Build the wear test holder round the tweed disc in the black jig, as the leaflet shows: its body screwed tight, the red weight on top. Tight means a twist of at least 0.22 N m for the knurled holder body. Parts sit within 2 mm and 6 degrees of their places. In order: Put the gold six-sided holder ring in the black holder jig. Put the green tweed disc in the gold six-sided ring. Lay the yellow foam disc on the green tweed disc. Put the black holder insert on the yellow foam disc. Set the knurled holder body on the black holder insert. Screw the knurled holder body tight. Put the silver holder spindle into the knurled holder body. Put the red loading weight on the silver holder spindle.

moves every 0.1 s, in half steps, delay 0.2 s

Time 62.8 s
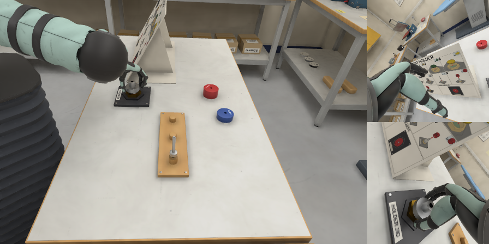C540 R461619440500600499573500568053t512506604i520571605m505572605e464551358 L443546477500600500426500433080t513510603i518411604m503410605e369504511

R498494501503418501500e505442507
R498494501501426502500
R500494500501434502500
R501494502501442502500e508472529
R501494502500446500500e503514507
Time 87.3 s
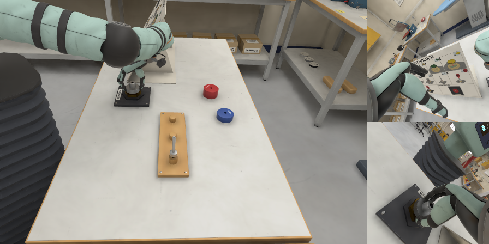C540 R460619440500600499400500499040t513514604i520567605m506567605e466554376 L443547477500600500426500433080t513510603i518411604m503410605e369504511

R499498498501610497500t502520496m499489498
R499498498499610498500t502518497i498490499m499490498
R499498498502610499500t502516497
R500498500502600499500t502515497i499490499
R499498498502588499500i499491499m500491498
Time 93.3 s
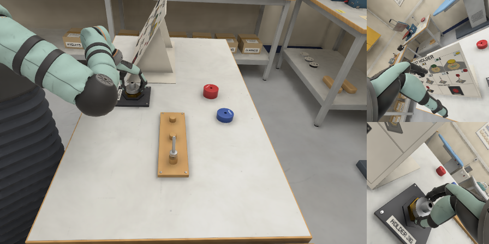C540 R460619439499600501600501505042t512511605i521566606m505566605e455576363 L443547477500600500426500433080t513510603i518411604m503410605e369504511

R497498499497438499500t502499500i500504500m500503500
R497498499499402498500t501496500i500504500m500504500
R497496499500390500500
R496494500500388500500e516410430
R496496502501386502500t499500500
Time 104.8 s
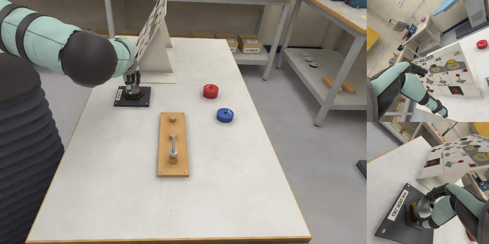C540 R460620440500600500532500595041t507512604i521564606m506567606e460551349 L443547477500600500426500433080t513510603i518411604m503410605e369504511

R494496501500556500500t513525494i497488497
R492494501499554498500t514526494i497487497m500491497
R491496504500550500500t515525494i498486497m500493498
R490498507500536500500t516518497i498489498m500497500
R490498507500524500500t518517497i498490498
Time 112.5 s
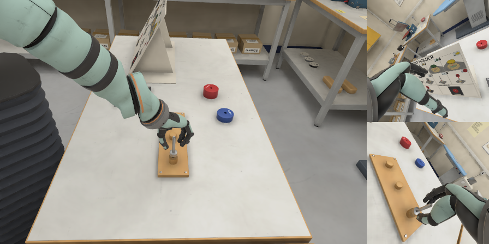C540 R498611362500600500590500544029t513519604i520561605m505561605e438511325 L443547477500600500426500433080t513510603i518411604m503410605e369504511

R498514501
hold
R496498500
hold
Rt500505500i500495500m500495500
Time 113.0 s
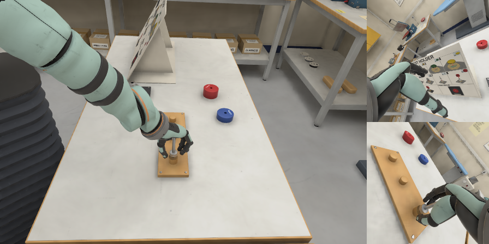C540 R498618363500600500590500544030t513518604i520561605m505561605e441516325 L443547477500600500426500433080t513510603i518411604m503410605e369504511

hold
Ri500495500m500495500
Rt500504500i500495500m500495500
Rt500503500i500495500m500495500
Rt500503500i500495500m500495500
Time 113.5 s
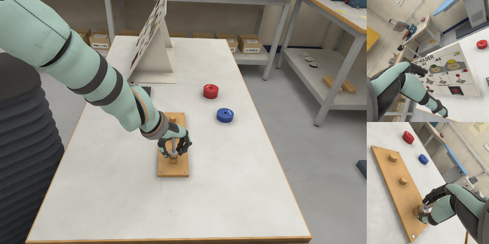C540 R498618363500600500590500544021t513523604i520556605m505556605e441516325 L443547477500600500426500433080t513510603i518411604m503410605e369504511

Rt500503500i500495500m500495500
Rt500501500i500499500m500499500
Rt500505499i499498499m500498499
Rt500507498i499497499m500498498
hold
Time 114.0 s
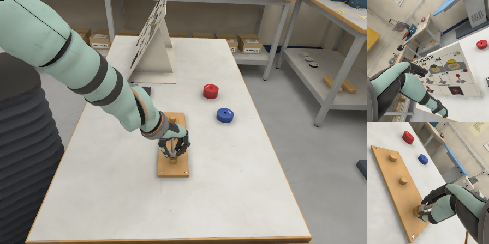C540 R498618363500600500590500544015t513524605i520552606m506552606e441516325 L443547477500600500426500433080t513510603i518411604m503410605e369504511

Rt501508498i499495499m500495499
hold
hold
Rm499496498
R497492499
R497482499
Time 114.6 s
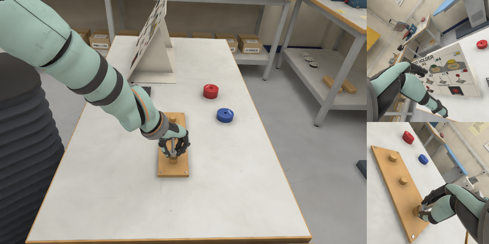C540 R498618363500600500590500544014t513525604i520551606m506551606e441516325 L443547477500600500426500433080t513510603i518411604m503410605e369504511

R496470500
R496460500
R491450510500498500500
R482444529500494500500
R469446555500490500500
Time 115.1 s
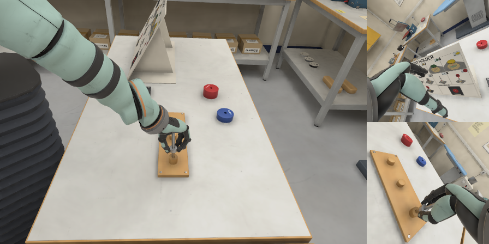C540 R498611363500600500590500544013t513525604i520551606m505551605e437510325 L443547477500600500426500433080t513510603i518411604m503410605e369504511

R459452577500488500500
R454462590500486500500
R451472593502484499500
R450480596502484499500
R448484597500484500500
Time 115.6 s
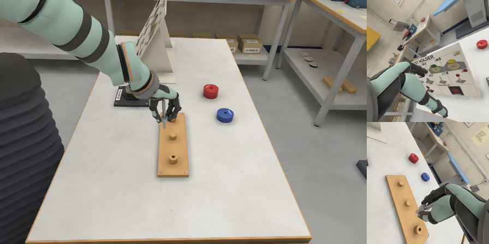C540 R490599379500600499585500552013t513525604i520551606m505551605e435505326 L443547477500600500426500433080t513510603i518411604m503410605e369504511

R448488597501484502500
R451492598503484501500
R449498598502484499500
R449500598500484500500
R451504598500486500500e560574553
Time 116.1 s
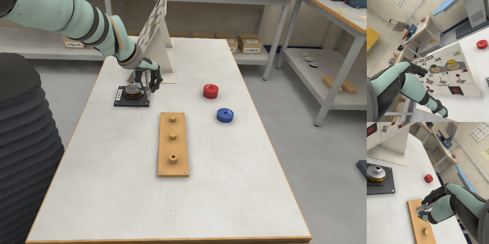C540 R477596405500600500577500564013t513525604i520551606m505551605e443515328 L443547477500600500426500433080t513510603i518411604m503410605e369504511

R452510595502486499500e558576564
R455514587502486499500
R461518571500488500500t500508498
R472518551500492500500
R479514533502496499500
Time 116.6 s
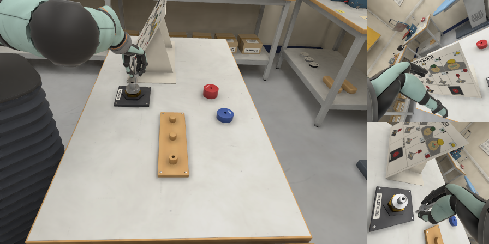C540 R465599432500600500567500574013t513525604i520551606m505551605e458536343 L443547477500600500426500433080t513510603i518411604m503410605e369505511

R487508516
R493502505
hold
hold
hold
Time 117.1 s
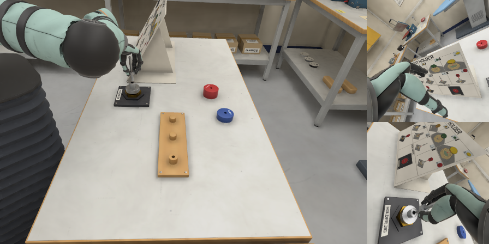C540 R461603440500600500564500577013t513525604i520551606m505551605e462544350 L443547477500600500426500433080t513510603i518411604m503410605e369504511

R496500502
R494504502
R494504501
R496502500
R496500500
R496500500
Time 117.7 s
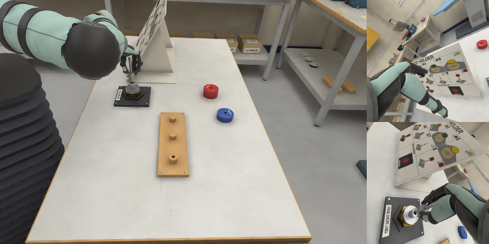C540 R460605440500600500564499577013t513525604i520551606m505551605e462545351 L443547477500600500426500433080t513510603i518411604m503410605e369504511

hold
R498500501
R498500501
R497500499
R496500500
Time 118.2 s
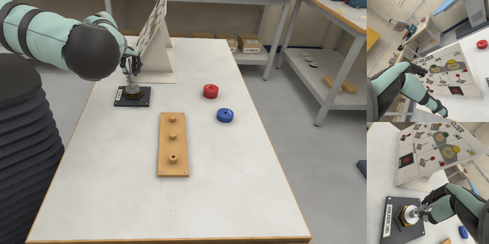C540 R460606440500600500564500577013t513525604i520551606m505551605e462546351 L443547477500600500426500433080t513510603i518411604m503410605e369504511

hold
hold
hold
hold
R497504499
R497512499
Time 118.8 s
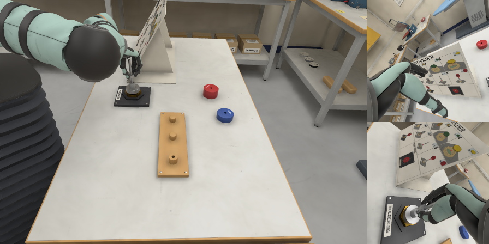C540 R460606440500600500564500577013t512525604i520551606m505551605e462546351 L443547477500600500426500433080t513510603i518411604m503410605e369504511

R498514501
R498510501t500506499i500496499m500498500
Rt500502500i500499500m500499500
Rt500499500i500501500m500501500
Rt500499500i499502500
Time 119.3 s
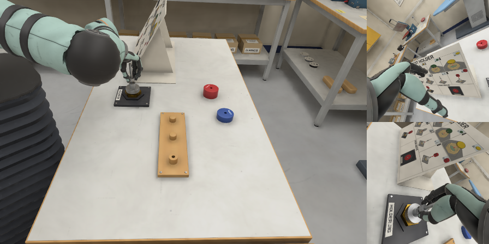C540 R460610440500600500564500577014t512525605i520551606m505552606e462549351 L443547477500600500426500433080t513510603i518411604m503410605e369504511

Rt500498500i500502500m500502500
Rt500498500i500503500m500503500
Rt500495500i500507500m500507500
Rt501495500i500507500m500507500
hold
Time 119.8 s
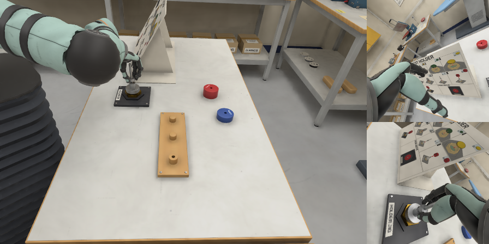C540 R460610440500600500564499577019t512522605i520554606m505554606e462549351 L443547477500600500426500433080t513510603i518411604m503410605e369504511

hold
hold
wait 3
R496486502
R496472502
R497456499
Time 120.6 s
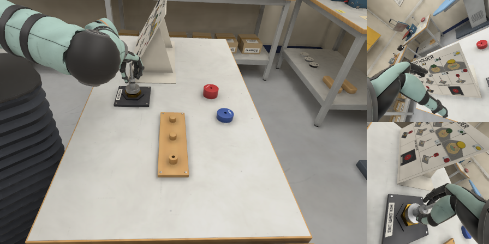C540 R460609440500600500564500577030t513518605i520561606m505560606e462549351 L443547477500600500426500433080t513510603i518411604m503410605e369504511

R497440499
R496428502
R503424501t500499500i500501500m500502500
R528448503t500493500i500507500m500507500
R558478508498502501500t500488500i500512500m500512500
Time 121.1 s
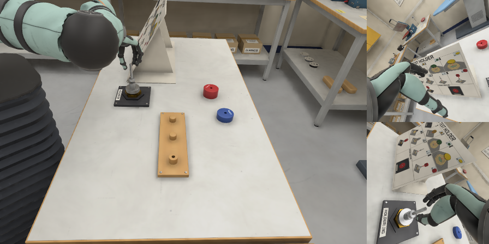C540 R460595440500600500564499577030t513518605i520561606m505561606e462541350 L443547477500600500426500433080t513510603i518411604m503410605e369504511

R578492510500504500500t500483500i500517500m500516500
R592494510500504500500i500513499m500513499
R596496511500506500500
R595498513t500496499
R595502513501504497500t500498500
